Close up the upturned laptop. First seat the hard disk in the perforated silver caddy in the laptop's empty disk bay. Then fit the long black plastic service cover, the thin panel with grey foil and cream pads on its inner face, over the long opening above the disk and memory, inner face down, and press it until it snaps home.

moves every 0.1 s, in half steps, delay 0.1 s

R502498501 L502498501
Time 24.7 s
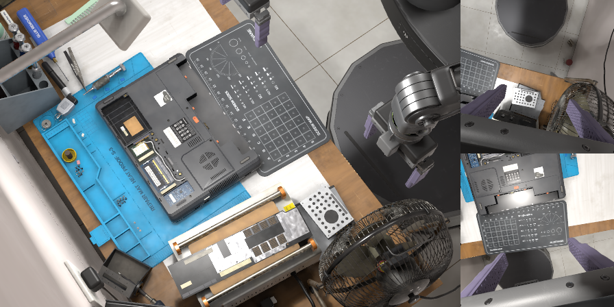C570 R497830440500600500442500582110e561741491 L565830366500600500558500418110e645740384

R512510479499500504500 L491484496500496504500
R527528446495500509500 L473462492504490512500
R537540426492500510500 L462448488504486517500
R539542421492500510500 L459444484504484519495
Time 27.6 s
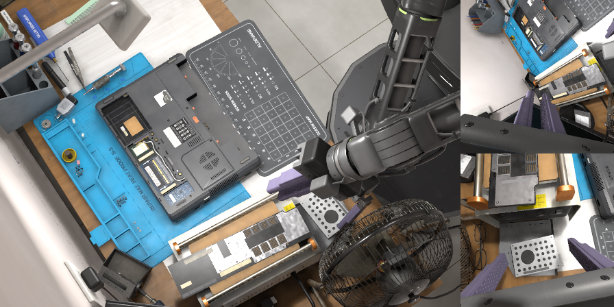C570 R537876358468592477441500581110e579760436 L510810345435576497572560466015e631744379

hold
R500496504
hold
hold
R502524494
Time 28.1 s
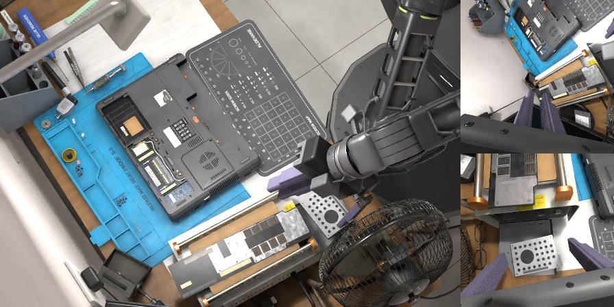C570 R537875358468592477441500581110e579759436 L510810345435576497572560466015e631744379

R503546486
R505546487
R505534493498500499500
R503522499
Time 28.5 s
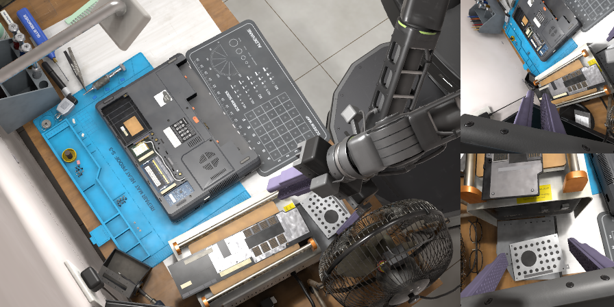C570 R538883356468592478442499581110e579764432 L510810345436576497572560466015e631744379

R501514503
hold
hold
R499498502500500500494
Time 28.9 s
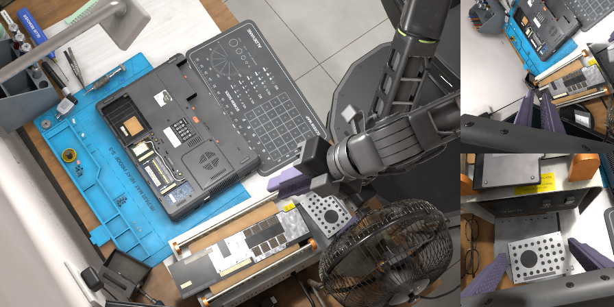C570 R538887355468592477442500581110e580767430 L510810345435576497572560466015e631744379

hold
hold
hold
R501498503
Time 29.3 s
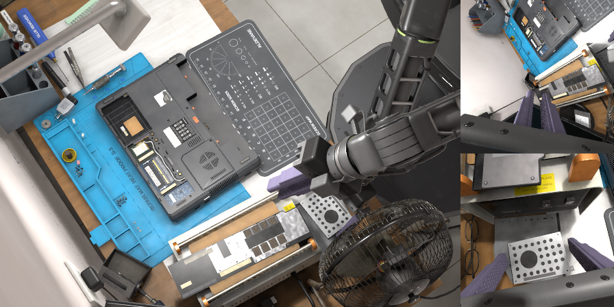C570 R538887355468592477442500581109e580767430 L510810345435576497572560466015e631744379

R501498503500500500494
hold
R501498503500500500494
hold
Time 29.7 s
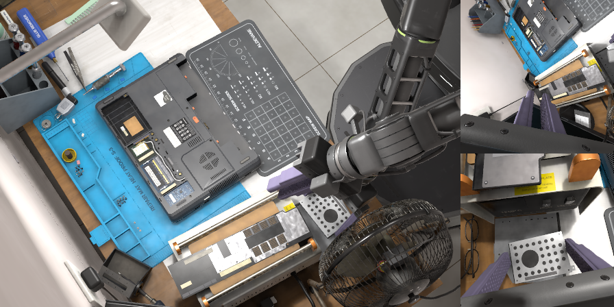C570 R538887355468592477442500581099e580767430 L510810345435576497572560466015e631744379

hold
hold
hold
R498478506 L503500503501492509500
R493456512 L503504503504484517500
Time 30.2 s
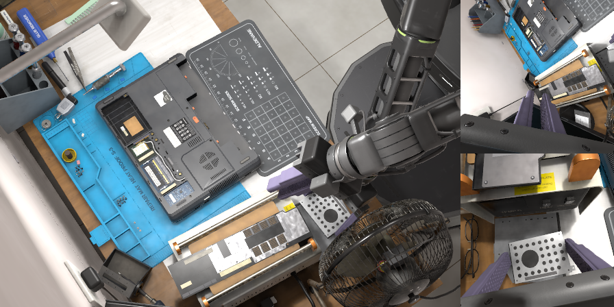C570 R538886355468592477442500581099e580767430 L510810345435576496572560466015e631744379

R482452530 L504502506505482519500
R466458549 L504504506505482521500
R453464568 L503504503505482521500
R446468578 L503506503505484519500
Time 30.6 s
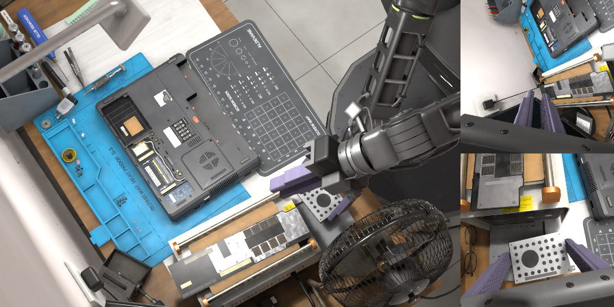C570 R532877363468592477441500581099e577759437 L511811346425565489566572478015e637742381

R442472583 L507510505505484519500
R443472581 L511516504505482519500
R438474577 L515526506505482519500
R434478571 L519536505504482519500
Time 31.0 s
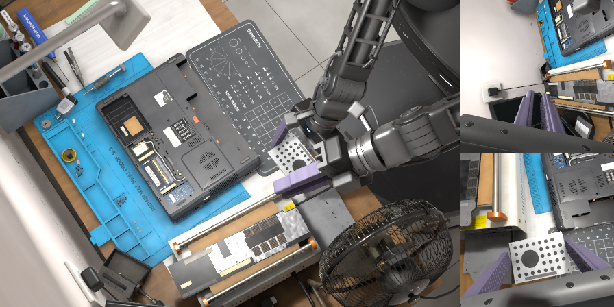C570 R519871381468592477441500581099e571751450 L512814346418554482556582490015e641741381

R430484561 L526546504504482519500
R425486555 L530552505505484521500
R420490546 L535562505505484521500
R414492540 L538572506505484519500
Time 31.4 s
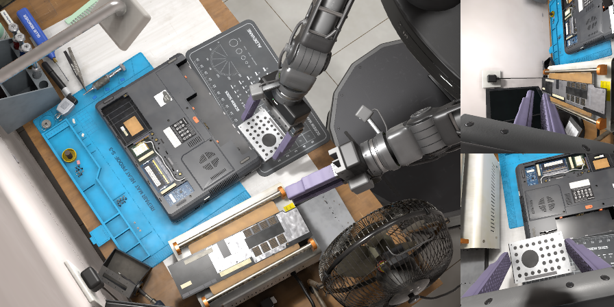C570 R503868394469592477442500581099e562748460 L518825346414542472544590500015e642743377

R409496531500502500500 L543578506505484519500e459530456
R405500525 L543580506504484519500e447542448
R402504522 L541578505504484517500e438552448
R400504521497502501500 L533572504502486516500e435558451
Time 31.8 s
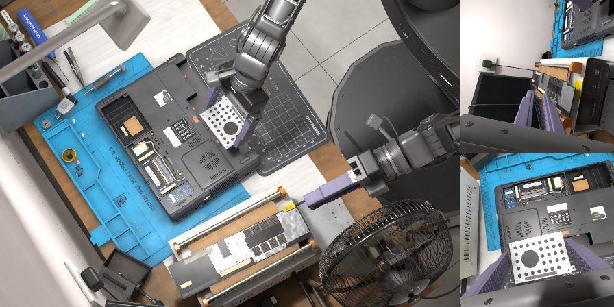C570 R482868400469592478442500582099e550753465 L527843348413532463531595508015e634749368

R400502520 L521562502500490511500
R400502520 L510552497502494507500
R400502520 L498544495
R400504520500502500500 L491538495
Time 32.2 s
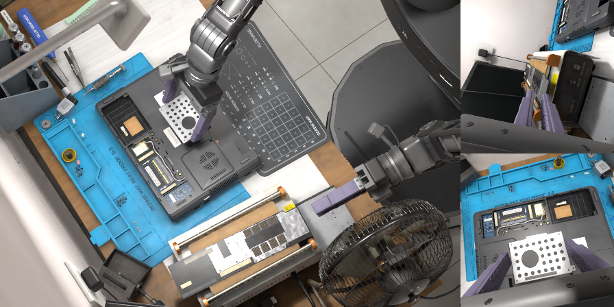C570 R460869404469592477443501582099e538762467 L531857348413526458523597512015e622761359

R400504520 L494520498
R403504518
R414506516 L502498501
R428512513499502504500
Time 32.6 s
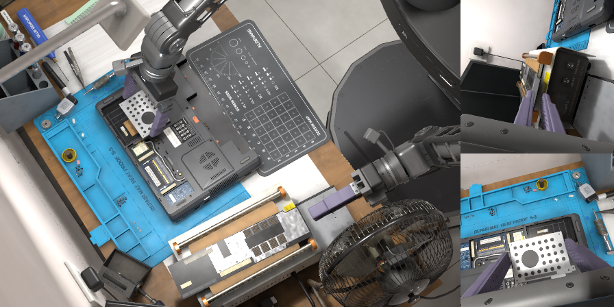C570 R438871408470593478443501582099e527778467 L529861347413526458523597512015e618766356

R450520508
R468524505
R486514503
R497502501
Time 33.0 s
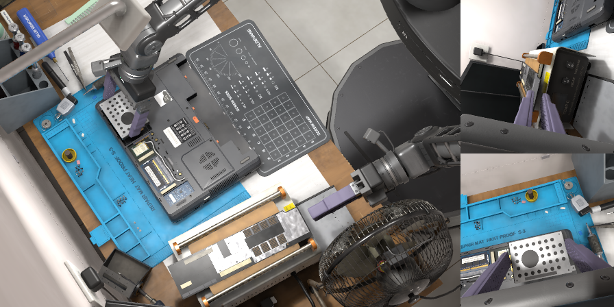C570 R428876409468592478444501583099e522793465 L529861347413526458523597512015e618766357

hold
hold
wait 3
R504498500 L501500498
hold
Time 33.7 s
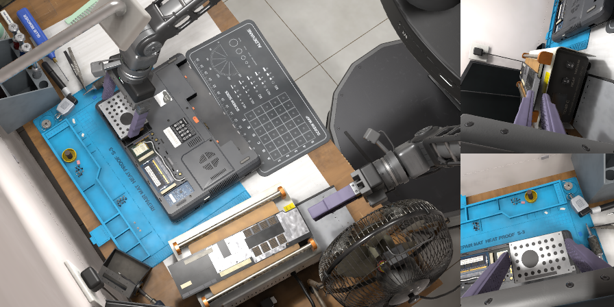C570 R428876409468592478444501583099e522794465 L529861347413526458523597512015e618766357

hold
R502496501
hold
R502500501 L498498499
R504506500 L493498497
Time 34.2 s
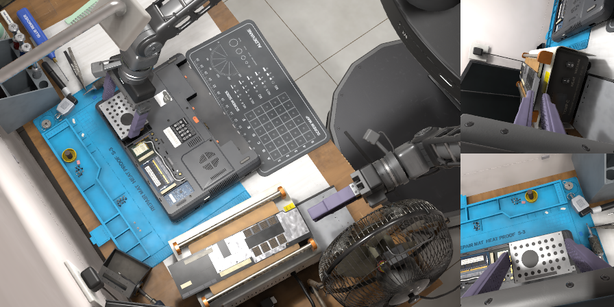C570 R428876409468592478444501583099e522793464 L529861347413526458523597512015e618766356

R504512500501500498500 L488498498
R504512500 L487496495
R502512501 L488496493
R502508501 L487498495
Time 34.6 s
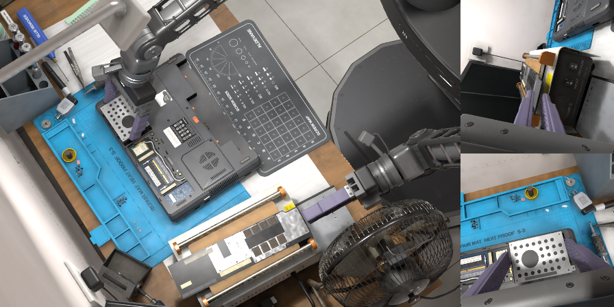C570 R428879409469592478444501583099e521796464 L526861346413526458523597512015e617767357

R504508501 L487500495
R504508501 L488500493
R502504501 L491498495
R502500501 L496498499
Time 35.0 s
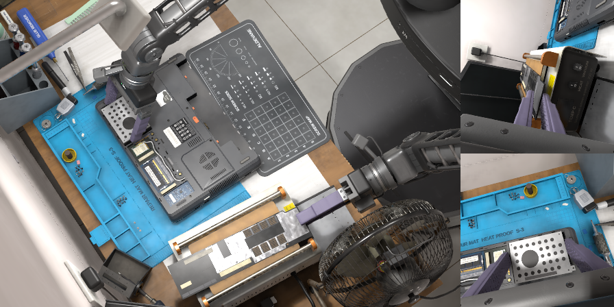C570 R428881409469592478444501583099e521797464 L523861344413526458523597512015e616767356

hold
hold
hold
R502498501500500500510 L502498501500500500485
R502498501500500500506
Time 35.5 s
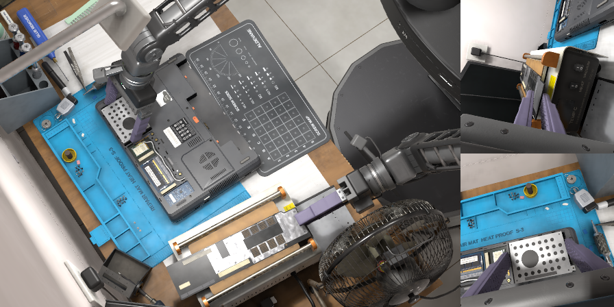C570 R428882409469592478444501583099e521797464 L523861344413526458523597512015e616767356

hold
hold
R500496504
hold
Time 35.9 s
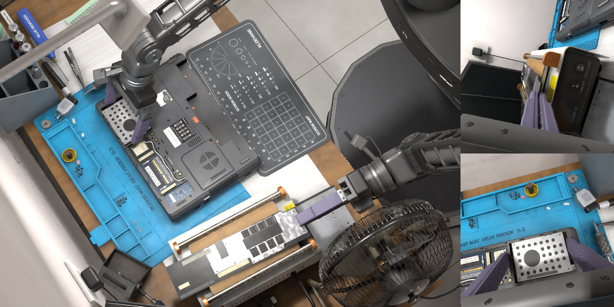C570 R428882408469593478444501583105e521798463 L523861344413525458523597511003e616767357

hold
hold
hold
hold
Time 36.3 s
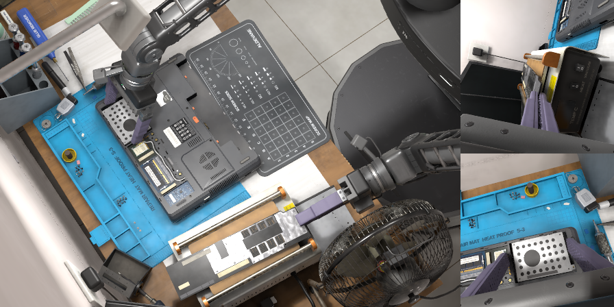C570 R428882408469593478444501583105e521797464 L523861344413525458522597511003e616768356

hold
hold
R502490505501500503494 L502476501498500499500
R502484505 L502450501
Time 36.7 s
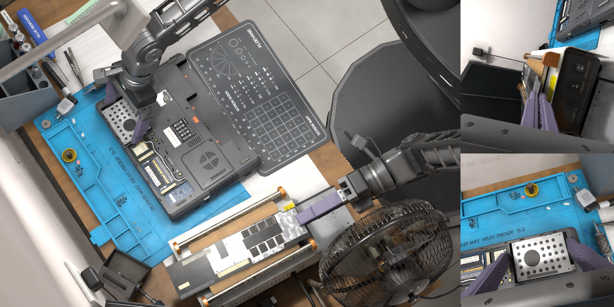C570 R428882408469592478444501583105e521797464 L523860344413525458522597511002e616768356

L502440501500500500500
R504496501 L501444503
R504500501500500500494 L499446504500502500500
R504498501500500500494 L495446507
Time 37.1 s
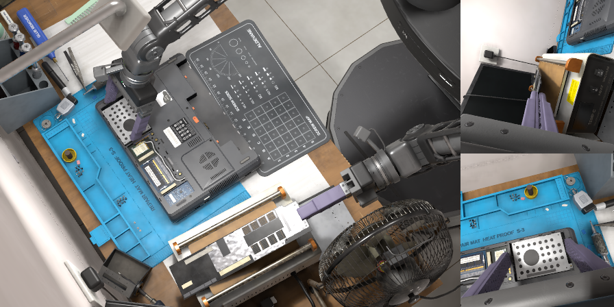C570 R428880409468592478444500583096e521795464 L522848344413524458522597511001e622760360

R502504501500500500494 L491456512499504502500
R502510501500500500494 L485464518499506504500
R502514501500500500494 L477474526499508504500
R502512501500500500494 L473482532499510502500
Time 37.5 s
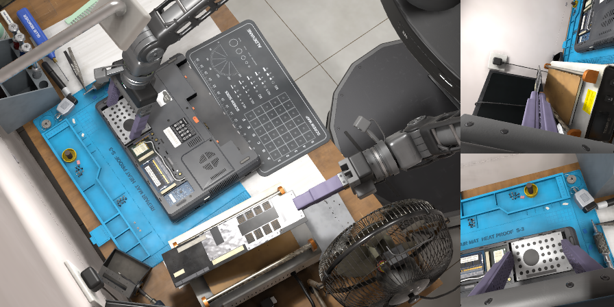C570 R428882409469592478444501583084e521796464 L520839347411523461520597509001e627754364

R502514501500500500494 L469488535499512502500
R502512501500500500494 L469492537499512502500
R504520500498500499494 L468494539499512502500
R505526498498500499494 L465494540499514502500
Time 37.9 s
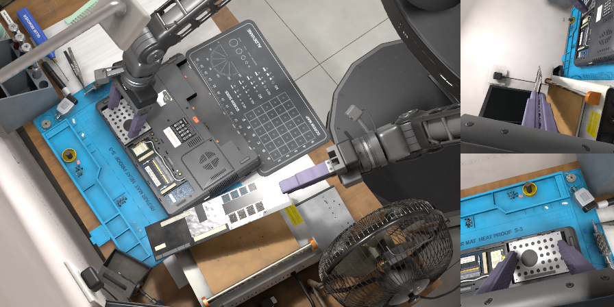C570 R428883409468592478444500583072e521798463 L513837355408522469520598507001e625754365

R505532498499500497494 L463494540499514502500
R507538498 L467494535499512502500
R507540498500500496494 L481498523
L493498508
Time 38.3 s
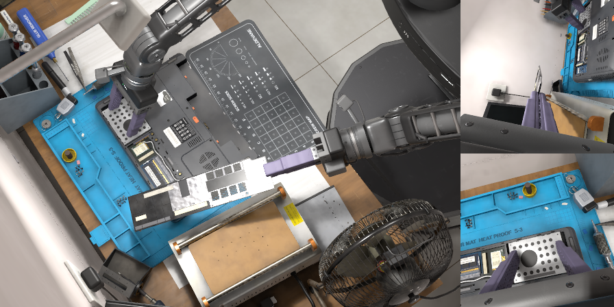C570 R428883409467592478444500583064e521798464 L506836363405521477520598505001e621756365

R510540497500498496497
hold
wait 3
L496500499
hold
